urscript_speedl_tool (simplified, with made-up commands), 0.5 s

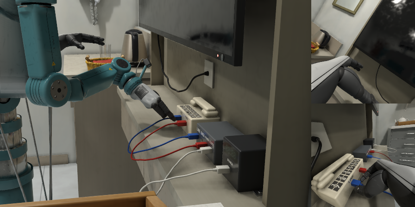R 48 364 1254, 68 70 18, 22 4 -97, 8, tips 17 32 125, 16 64 125, 7 45 62. L -243 178 1595, 85 18 -49, -51 11 -85, 96, tips 15 12 123, 21 -106 124, 4 -106 125. Base. Camera 405, 0 25 97, 100 0 0

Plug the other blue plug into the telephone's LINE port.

right: speedl(in_tool([0.000, 0.000, 0.000, 0.00, 0.00, 0.00]), a=5)
right: rq_move(225)
right: set_thumb([-0.002, -0.005, 0.000])
right: set_index([0.000, 0.002, 0.000])
right: set_middle([0.000, -0.003, 0.017])
left: speedl(in_tool([0.000, 0.000, 0.000, 0.00, 0.00, 0.00]), a=5)
left: rq_move(0)
left: set_thumb([0.000, 0.000, 0.000])
left: set_index([0.000, 0.000, 0.000])
left: set_middle([0.000, 0.000, 0.000])
set_base([0.000, 0.000, 0.000])
